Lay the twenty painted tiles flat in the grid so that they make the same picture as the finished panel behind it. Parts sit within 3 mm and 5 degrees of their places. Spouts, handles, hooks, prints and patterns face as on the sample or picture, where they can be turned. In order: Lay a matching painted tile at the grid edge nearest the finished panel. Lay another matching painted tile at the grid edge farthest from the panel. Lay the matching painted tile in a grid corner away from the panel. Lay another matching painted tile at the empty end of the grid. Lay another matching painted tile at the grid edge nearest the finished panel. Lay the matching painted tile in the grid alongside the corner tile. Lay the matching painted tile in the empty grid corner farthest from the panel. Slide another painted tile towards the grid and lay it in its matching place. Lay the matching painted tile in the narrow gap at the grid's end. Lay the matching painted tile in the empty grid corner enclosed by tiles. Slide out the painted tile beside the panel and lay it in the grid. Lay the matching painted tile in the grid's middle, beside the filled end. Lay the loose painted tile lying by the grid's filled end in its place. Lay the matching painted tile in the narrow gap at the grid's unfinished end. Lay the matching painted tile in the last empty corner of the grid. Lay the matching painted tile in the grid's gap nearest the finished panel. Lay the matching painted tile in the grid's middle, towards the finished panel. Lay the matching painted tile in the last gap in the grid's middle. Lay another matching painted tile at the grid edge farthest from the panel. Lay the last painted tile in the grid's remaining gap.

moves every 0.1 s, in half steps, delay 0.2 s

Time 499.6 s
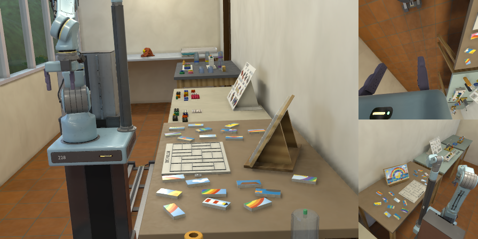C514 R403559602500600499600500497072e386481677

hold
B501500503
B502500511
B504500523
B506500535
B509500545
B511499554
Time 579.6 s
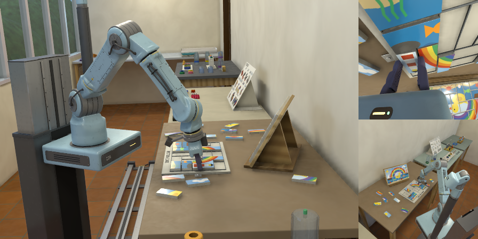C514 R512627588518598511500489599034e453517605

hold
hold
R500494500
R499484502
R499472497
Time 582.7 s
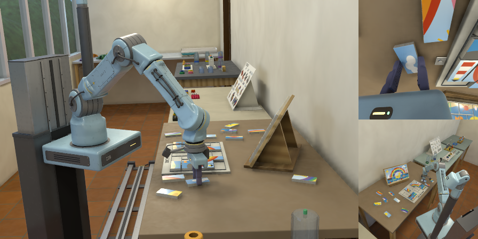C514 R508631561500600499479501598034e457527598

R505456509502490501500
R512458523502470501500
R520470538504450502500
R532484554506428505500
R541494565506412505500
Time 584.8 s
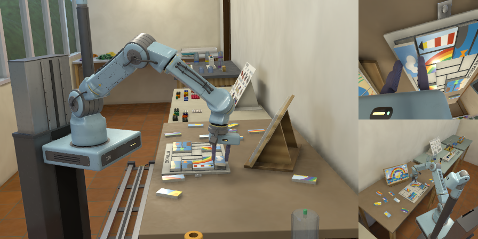C514 R526625589488599500401488501034e466529606

R500506500
R500504500500498500500
hold
hold
R500502500500500500510
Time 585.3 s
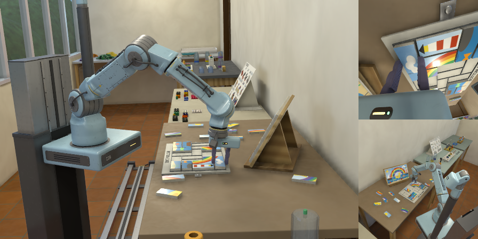C514 R526627589488599500401488501034e467530605

R500502500500500500507
hold
hold
R500490500
R498474499
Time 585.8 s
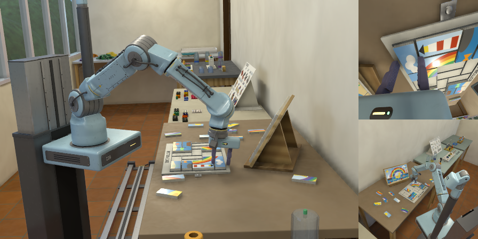C514 R526628589488599500401488501041e467531605

R499460497501500498500
R506454492501500494500
R522464475499500478500
R545484454499500458500
R567504434501500439500e449528429
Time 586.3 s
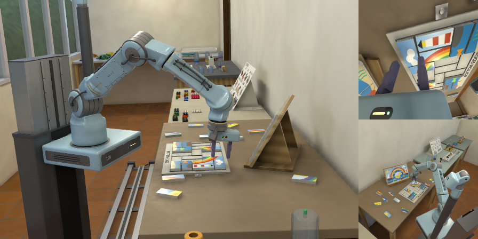C514 R526620588490600500400490501041e464527606

R589514424500498423500e433566395
R604512422499498416500e436598390
R617510426500498412500
R624508431500500417500
R616506443499500434500e516638461
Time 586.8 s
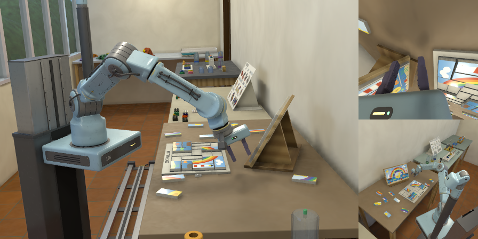C514 R546620571546589500411546499041e451538586

R608504455498500451500e540632490
R597506470499502469500
R582510480500502485500
R576506493499500493500
R560510499500500496500
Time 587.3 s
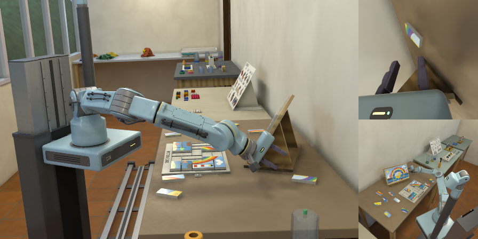C514 R576621558585553501447585499041e456572578

R542512504
R523510504
R512508503
hold
hold
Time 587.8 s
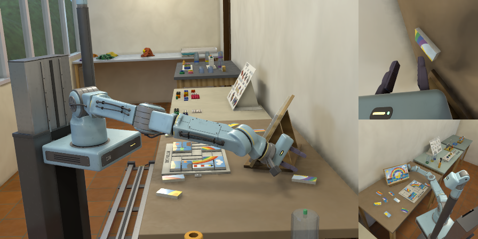C514 R589623557586550501450586499041e471586589

hold
R500510500
R500518500
R500518500
R500514500
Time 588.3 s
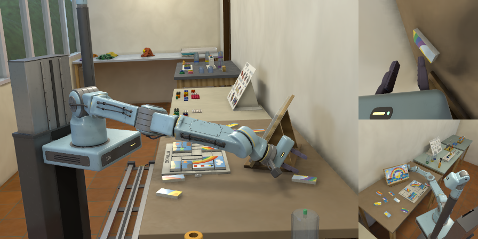C514 R590625557587550501450587499041e472587590

R500510500
R500508500
R496504500499500502500
R491504500499500506500
R476504500501500513500
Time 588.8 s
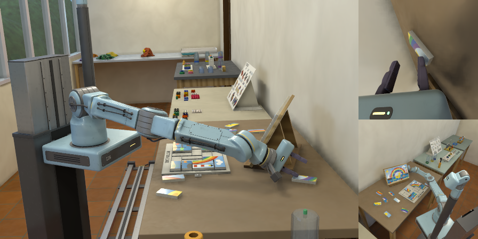C514 R590628557587550501450587499041e473589591

R460504502500500520500
R441506500499500526500
R432506500499500530500
R429506501500500533500
R428508500502500534500
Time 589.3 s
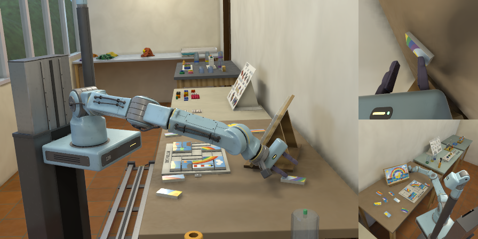C514 R579628557577564500436577498041e467579585

R426508499501500536500
R427508497500500535500
R428508500500498535500
R429508501500498533500
R438508501500500529500
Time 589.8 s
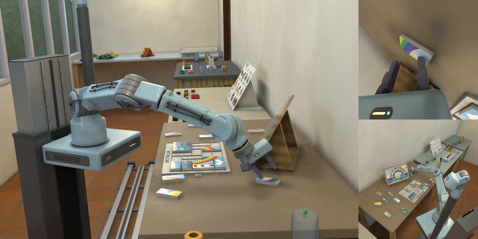C514 R562628557556583500417556499041e460561583

R452508500500500524500
R469508501501500516500
R484506501500498509500
R496500500
R502492501502500501500
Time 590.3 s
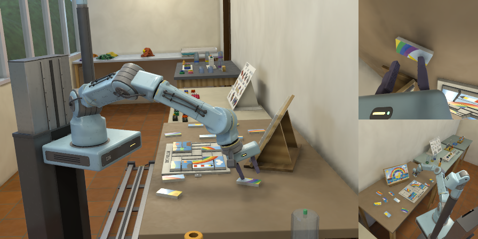C514 R546629556535594500406535499041e457552584

R504484502504508502500
R503478503505518502500
R501484507511538505500
R499492508519560506500
R500496509523574508500e517492516
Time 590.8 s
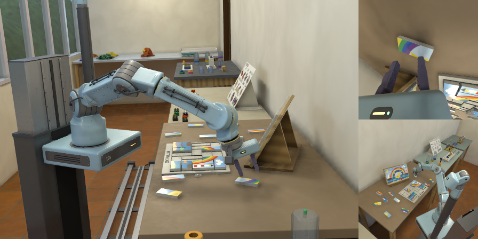C514 R546626557532595500406532509041e458550585

R500498509522582510500
R502498510521586512500
R505496509519588511500
R505496504517590510500
R506498501515588511500
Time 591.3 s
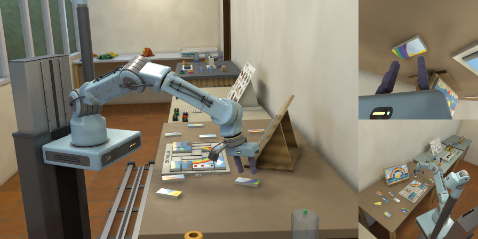C514 R546625559523597498437516576041e463547591

R509498500513588510500
R509500500511586509500
R506502496507578508500
R506506496506570507500
R505508498505548504500
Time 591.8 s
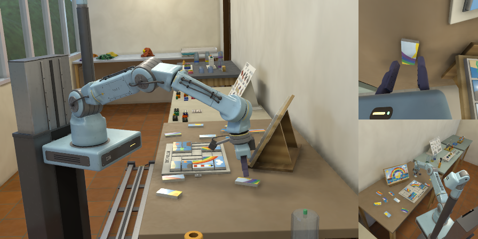C514 R548624559512599496514502599041e473549599

R503508499503526503500
R499506497501510503500
R499504497
hold
R500502500
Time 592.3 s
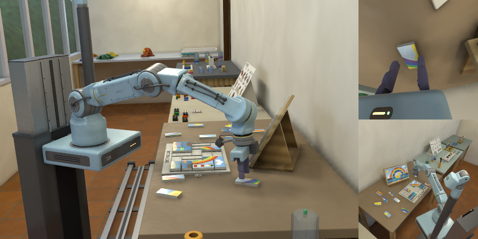C514 R548626559507600496544501590041e477554602

hold
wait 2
R499508502
R498518504
R499522502500502500500
R499518502
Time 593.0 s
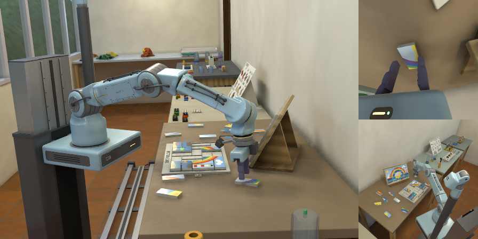C514 R548626559508600496544501590041e477554602

R500512500
R500506500500500500486
R500504500
hold
hold
